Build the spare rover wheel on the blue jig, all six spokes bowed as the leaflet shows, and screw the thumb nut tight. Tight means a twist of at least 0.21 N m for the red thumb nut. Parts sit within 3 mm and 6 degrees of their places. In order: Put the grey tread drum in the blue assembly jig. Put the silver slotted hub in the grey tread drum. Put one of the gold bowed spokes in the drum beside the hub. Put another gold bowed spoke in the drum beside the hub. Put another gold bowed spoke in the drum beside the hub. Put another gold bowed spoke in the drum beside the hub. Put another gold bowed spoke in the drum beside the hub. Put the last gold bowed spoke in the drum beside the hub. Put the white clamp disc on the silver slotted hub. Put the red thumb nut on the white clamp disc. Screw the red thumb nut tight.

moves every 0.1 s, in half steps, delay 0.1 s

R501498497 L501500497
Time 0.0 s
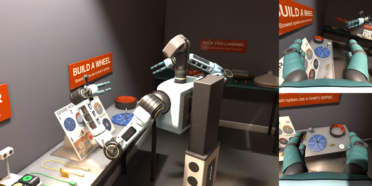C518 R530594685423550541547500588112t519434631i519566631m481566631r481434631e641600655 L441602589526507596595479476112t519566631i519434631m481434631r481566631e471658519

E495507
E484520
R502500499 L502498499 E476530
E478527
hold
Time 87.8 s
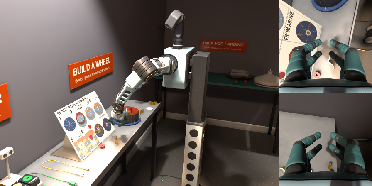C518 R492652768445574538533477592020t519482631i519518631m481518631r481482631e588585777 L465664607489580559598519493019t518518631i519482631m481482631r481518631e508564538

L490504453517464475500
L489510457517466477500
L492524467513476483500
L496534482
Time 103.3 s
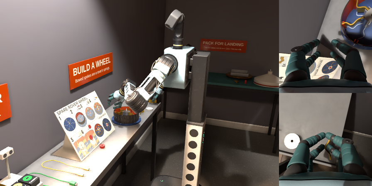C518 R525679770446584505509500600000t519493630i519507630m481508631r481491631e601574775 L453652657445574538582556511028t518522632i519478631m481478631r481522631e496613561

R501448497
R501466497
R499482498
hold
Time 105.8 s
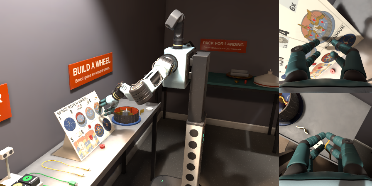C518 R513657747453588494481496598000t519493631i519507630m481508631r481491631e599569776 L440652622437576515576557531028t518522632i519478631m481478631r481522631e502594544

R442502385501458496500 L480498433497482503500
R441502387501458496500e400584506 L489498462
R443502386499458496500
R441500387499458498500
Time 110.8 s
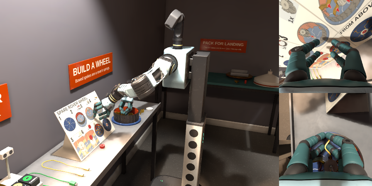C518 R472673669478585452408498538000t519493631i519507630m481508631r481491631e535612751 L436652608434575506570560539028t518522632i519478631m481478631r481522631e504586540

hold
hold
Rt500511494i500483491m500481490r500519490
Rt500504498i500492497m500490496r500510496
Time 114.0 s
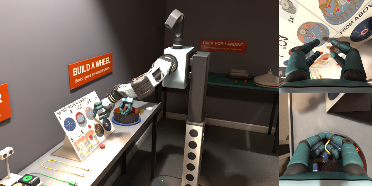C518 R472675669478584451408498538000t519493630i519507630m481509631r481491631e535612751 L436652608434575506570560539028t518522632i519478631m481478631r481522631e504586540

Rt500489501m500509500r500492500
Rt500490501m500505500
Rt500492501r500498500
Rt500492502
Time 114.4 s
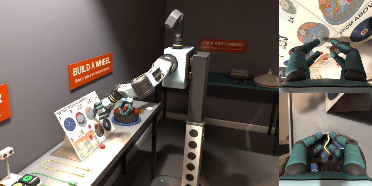C518 R472674669478584451408498539017t519485630i519517631m481517631r481482631e535612751 L436652608434575506570560539028t518522632i519478631m481478631r481522631e504586540

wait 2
R503494497
R503478497t500493502
R504456501t500494502
R507430508t500501500
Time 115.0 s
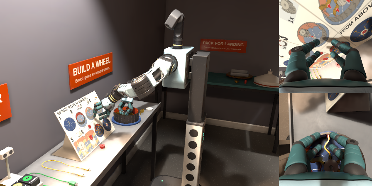C518 R472673669478584451408498538025t519477632i519518631m481518631r481482631e535612752 L436652608434575506570560539028t518522632i519478631m481478631r481522631e504586540

R516424526498500501500t500505499
R532444554494502502500
R550470582491502503500e570472573
R564492605488502502500e596468581
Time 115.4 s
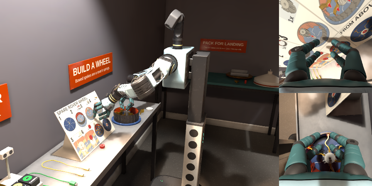C518 R474662672477584451408497539022t519480631i519518631m481518631r481482631e538608757 L436652608434575506570560539028t518522632i519478631m481478631r481522631e504586540

R570502615488502502500t500501500e611462580
R574508620488502502500e618456571
R573510623488504502500
R575510622488504502500
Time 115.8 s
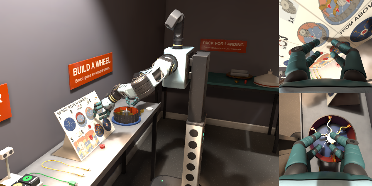C518 R485662690474580446409498540020t519482631i519518631m481518631r481482631e555602770 L436652608434575506570560539028t518522632i519478631m481478631r481522631e504586540

R572512621488502502500
R568520614491502503500
R555530595492502503500
R535540562
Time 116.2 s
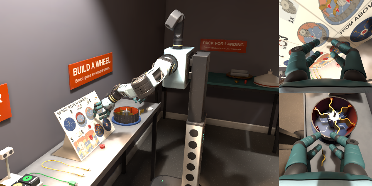C518 R497663710472576441409499542020t519482631i519518631m481518631r481482631e575593777 L436652608434575506570560539028t518522632i519478631m481478631r481522631e504587540

R518542528
hold
R503514501
R502502499500500500500
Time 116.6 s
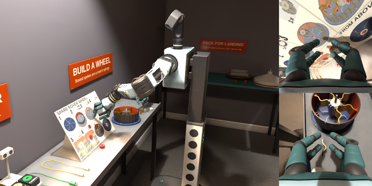C518 R501670718471574440410500543020t519482631i519518631m481518631r481482631e579592777 L436652609434575505570560539028t518522632i519478631m481478631r481522631e504587540

L504498499
hold
R502500499
hold
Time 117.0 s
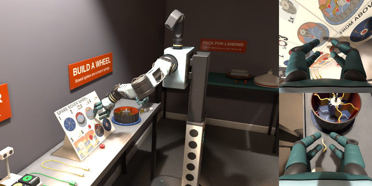C518 R501670718471574439410500543020t519482631i519518631m481518631r481482631e579592777 L436652608434575505570560539028t518522632i519478631m481478631r481522631e504587540

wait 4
R501498497
hold
hold
R502500499
hold
hold
R500514500
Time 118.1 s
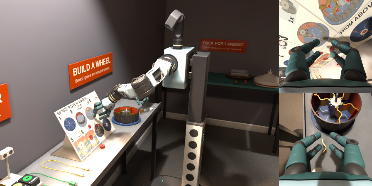C518 R501670718471574440410500543020t519482631i519518631m481518631r481482631e579592777 L436652608434575505570560539028t518522632i519478631m481478631r481522631e504587540

R500530500
R500550500
R502560499499500498500t500505500i500494500m500495500r500504500
R503560501
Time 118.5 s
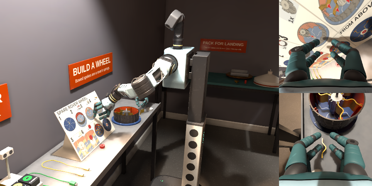C518 R501676718471574439410500543020t519482631i519518631m481518631r481482631e578595776 L436652608434575505570560539028t518522632i519478631m481478631r481522631e504587540

R503548501t500505500i500494500m500495500r500504500
R502530499t500505500i500494500m500495500r500504500
Rt500505500i500494500m500495500r500504500
Rt500505500i500494500m500495500r500504500
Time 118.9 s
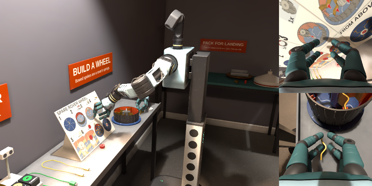C518 R501684718472574439410501543006t519489631i519511631m481512631r481487631e575599775 L436652608434575505570560539028t518522632i519478631m481478631r481522631e504587540

Rt500505500i500494500m500495500r500504500
Rt500505500m500495500r500504500
Rt500503499i500496498m500496498r500503499
Rt500504497i500492496m500493496r500506497
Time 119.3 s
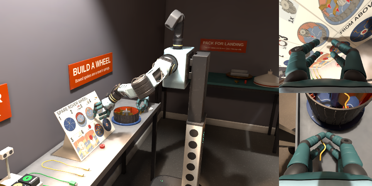C518 R501684718472574439410501543000t519493632i519507632m481508632r481489631e575600774 L436652608434575505570560539028t518522632i519478631m481478631r481522631e504587540

R503496501t500502498i500494497m500495497r500505498
R503484501m500496498
R502468499r500504498
R502452499t500503499
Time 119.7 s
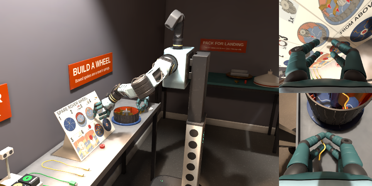C518 R501683718472574439410501543000t519493631i519506631m481507631r481490631e576599775 L436652608434575505570560539028t518522632i519478631m481478631r481522631e504587540

R502440499
R502440499
R502448499t500502499i500496498
R502466499
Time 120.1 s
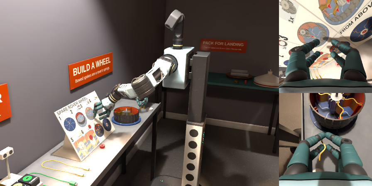C518 R501673718472574440410500543000t519493631i519506631m481507631r481490631e578595776 L436652608434575505570560539028t518522632i519478631m481478631r481522631e504587540

hold
R500494500
Ri500496498
hold
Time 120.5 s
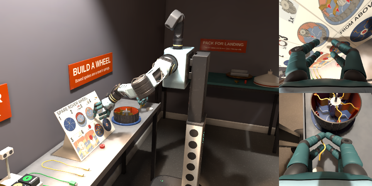C518 R501670718472574439410501543000t519493631i519506631m481507631r481490631e579593777 L436652608434575505570560539028t518522632i519478631m481478631r481522631e504587540

hold
R502482499
R501462497
R500436494503504501500
R497424486502510499500
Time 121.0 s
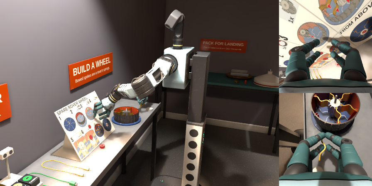C518 R501667718472574439410501543000t519493631i519506631m481507631r481490631e580590778 L436652608434575505570560539028t518522632i519478631m481478631r481522631e504587540

R491438475504520499500t500502499
R485464465505530496500e492490503
R481486458503536497500i500497498
R478496457503538497500
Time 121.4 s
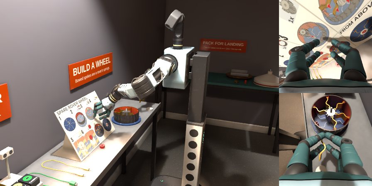C518 R500658715467576444414500552000t519493631i519506631m481507631r481490631e581587778 L436652608434575505570560539028t518522632i519478631m481478631r481522631e504587540

R478502457502540499500
R480502456500540500500
R480502456499540503500
R480502456499540503500
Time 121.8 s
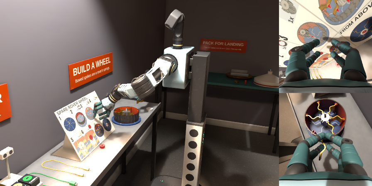C518 R495658707455578456430501572000t519493631i519506631m481507631r481490631e576593777 L436652608434575505570560539028t518522632i519478631m481478631r481522631e504586540

R480504456497540503500
R478502457497542503500
R478504457496542506500
R478502457494540508500e474566462
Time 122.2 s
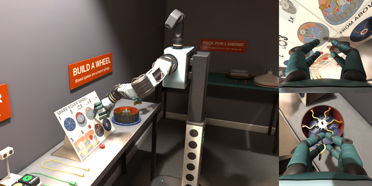C518 R491659701446577465446501584000t519493631i519506630m481507631r481490631e573601774 L436652608434575505570560539028t518522632i519478631m481478631r481522631e504586540

R479504459494540508500e475566458
R482506460493538509500
R487516469494530506500
R493524479496520506500
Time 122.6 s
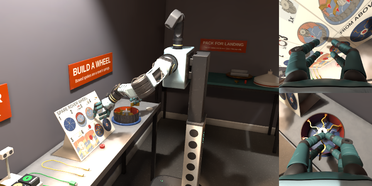C518 R487659694436573476467502594000t519493631i519506630m481507631r481490631e569612767 L436652608434575505570560539028t518522632i519478631m481478631r481522631e504586540

R499522490
hold
hold
hold
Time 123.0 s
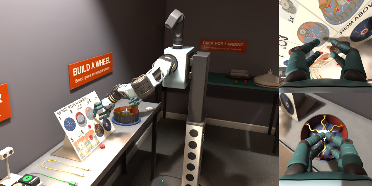C518 R486663691432571480475503597000t519493631i519506630m481507631r481490631e568617763 L436652608434575506570560539028t518522632i519478631m481478631r481522631e504586540

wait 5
R501504502
R501510504
R501514504498502501500
R501514504
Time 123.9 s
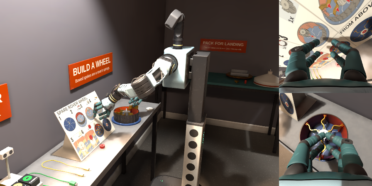C518 R486663691432571480475503597000t519493631i519506630m481507631r481490631e569617763 L436652608434575505570560539028t518522632i519478631m481478631r481522631e504586540

R503512501
R502510499500500500500
R506510500
R507510502
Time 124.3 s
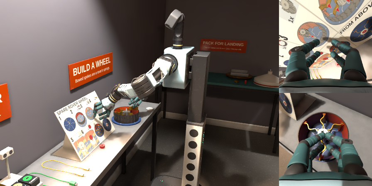C518 R485666691432571480476504597000t519493631i519506630m481507631r481490631e569618762 L436652608434575505570560539028t518522632i519478631m481478631r481522631e504586540

R507510502
R504512501
R502514499501500496500i500496498
R499518498501500491500
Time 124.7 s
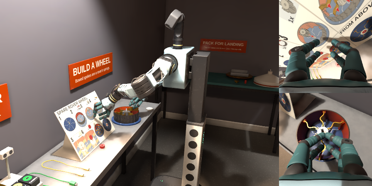C518 R486668692432571480476503597000t519493631i519506630m481507631r481490631e570618762 L436652608434575505570560539028t518522632i519478631m481478631r481522631e504586540

R498522501501500491500
R498524501502500493500
R500524500
R500522500
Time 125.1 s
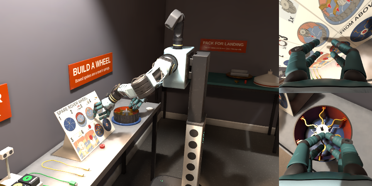C518 R486671691436574481476504597000t519493631i519506630m481507631r481490631e569619761 L436652608434575505570560539028t518522632i519478631m481478631r481522631e504586540

hold
R503508501
R503502501e495496504
hold
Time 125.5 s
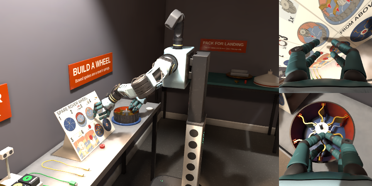C518 R485674691436575481476504597000t519493631i519506630m481507631r481489631e568620760 L436652608434575505570560539028t518522632i519478631m481478631r481522631e504586540

hold
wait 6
Rt500500499i500498499m500497499r500503499
Rt500495500i500504500m500503500r500499500
Rt500490500i500511500m500509500r500494500
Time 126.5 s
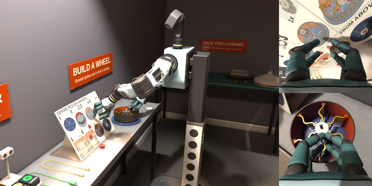C518 R485674691436575481476504597000t519492630i519506630m481507631r481489631e568620760 L436652608434575506570560539028t518522632i519478631m481478631r481522631e504586540

Rt500489501i500513501m500510501r500493501
Ri500510501
Rt500497500m500505500r500497500
Ri500502500m500504500
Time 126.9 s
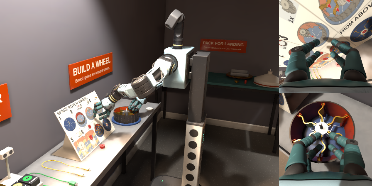C518 R485674691436575481476504597022t519481631i519519631m481517631r481482631e568620760 L436652608434575506570560539028t518522632i519478631m481478631r481522631e504586540

Rt500501500i500499500
Ri500499500m500503500
hold
R503490503
R503474503
R504450505
R505428509m500500501
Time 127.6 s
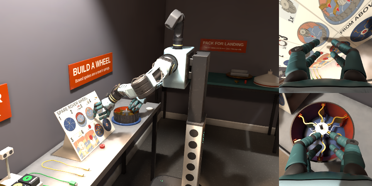C518 R486673692436575481476504597020t519482631i519518631m481519631r481482631e568619761 L436652608434575506570560539028t518522632i519478631m481478631r481522631e504586540

R518430526499504498500t500488500i500512500m500511500r500488500
R535458551501508496500t500476500i500524500m500523500r500476500
R553492577502514493500t500477500i500523500m500522500r500477500e550444546
R564518596503516490500
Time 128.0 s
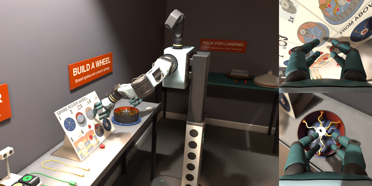C518 R489662697437576483479504598050t519466632i519532632m481532632r481468632e572612767 L436652608434575506570560539028t518522632i519478631m481478631r481522631e504586540

R570530607503518490500
R573534612503520490500
R573536612503520490500i500502500
R573536612503520490500r500499500
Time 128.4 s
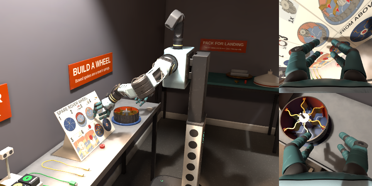C518 R499666713439579490488504599069t519457631i519542631m481542631r481458631e582602773 L436652608434575506570560539028t518522632i519478631m481478631r481522631e504586540

R570534609506520492500
R569534605506520492500
R562528591504516494500
R549522572502514495500
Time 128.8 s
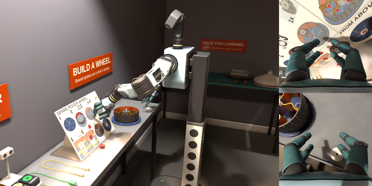C518 R511672732442582498500502600070t519457631i519543631m481543631r481457631e591588776 L436652608434575506570560539028t518522632i519478631m481478631r481522631e504587540

R533514546
R517508524
hold
R503500501
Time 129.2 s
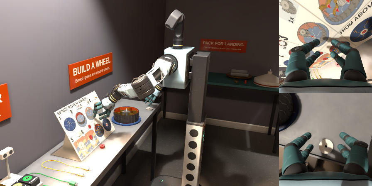C518 R517676742444583503506501600070t519457631i519543631m481543631r481457631e594581777 L436652608434575505570560539028t518522632i519478631m481478631r481522631e504587540

hold
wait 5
R501500497
hold
hold
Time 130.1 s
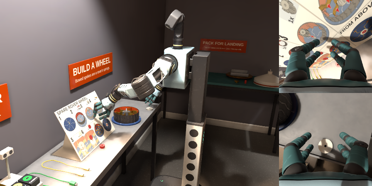C518 R517676741444583503506501600070t519457631i519543631m481543631r481457631e593581777 L436652608434575505570560539028t518522632i519478631m481478631r481522631e504587540

hold
R502512499
R502526499502502499500
R503546497
R503554497t500506500i500495500m500495500r500506500
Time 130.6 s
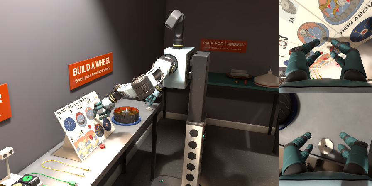C518 R517678741444583503506500600070t519457631i519543631m481543631r481457631e593583777 L436652608434575505570560539028t518522632i519478631m481478631r481522631e504587540

R504554499t500512500i500489500m500489500r500512500
R502544499t500512500i500489500m500489500r500512500
R502526499t500502500i500497500m500497500r500503500
R502512499t500505499i500491499m500491499r500509499
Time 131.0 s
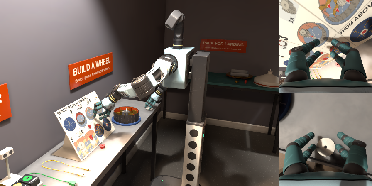C518 R518686741444583504507500600052t519467631i519535631m481535631r481466631e592590775 L436652608434575505570560539028t518522632i519478631m481478631r481522631e504587540

Rt500508498i500486497m500485497r500514497
Rt500511497i500483496m500481496r500518496
Rt500508498i500488497
Rt500495502i500507502m500497501r500502501
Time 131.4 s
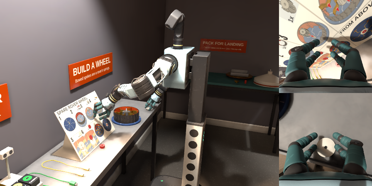C518 R517687741444583504507500600032t519475629i519523629m481533631r481468631e592591775 L436652608434575506570560539028t518522632i519478631m481478631r481522631e504587540

Rm500496501r500503501
R503504501
R503492501m500495500r500504500
R503478501
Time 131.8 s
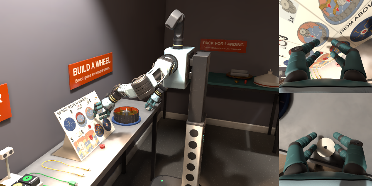C518 R518687741444583504507500600041t519471631i519528631m481533631r481467631e592591775 L436652608434575506570560539028t518522632i519478631m481478631r481522631e504587540

R502458499m500494500r500506500
R502444499m500493500
R501444497m500493499r500507499
R501452497
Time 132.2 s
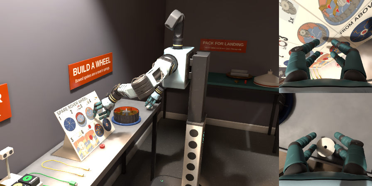C518 R518682741445583504507500600044t519470631i519530631m481533632r481467632e593586776 L436652609434575505570560539028t518522632i519478631m481478631r481522631e504587540

R501470497m500492498r500508499
R500484500r500509498
Rm500491498
Rr500510498
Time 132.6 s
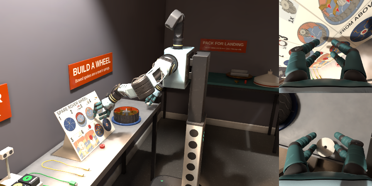C518 R518676741444583504507500600044t519470631i519530631m481532632r481467632e593582777 L436652608434575505570560539028t518522632i519478631m481478631r481522631e504587540

hold
Rm500490498r500510498
R496494495500498500500r500511498
R487482488500496500500
R469464473500492500500m500489498r500512498
R449444458500490500500
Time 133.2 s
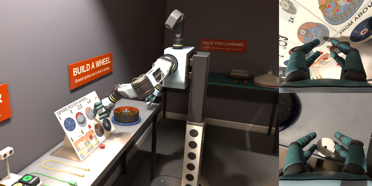C518 R517675740444583503506500600044t519470631i519530631m481532631r481467631e593582777 L436652608434575505570560539028t518522632i519478631m481478631r481522631e504587540

R433432441500484500500m500488498r500513498
R421430426500476500500r500513498e460550499
R421442413501470497500r500514497e441568495
R422458406501464496500m500487497
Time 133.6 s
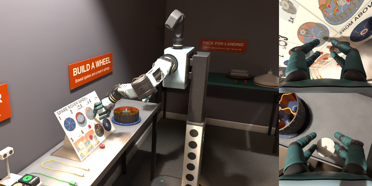C518 R506665732445583499498500600044t519470631i519530631m481532631r481468631e590587777 L436652608434575505570560539028t518522632i519478631m481478631r481522631e504587540

R430476404501460496500r500514497
R434488404499458496500m500486497r500514497
R439492405499458498500r500515497
R441494404499458498500
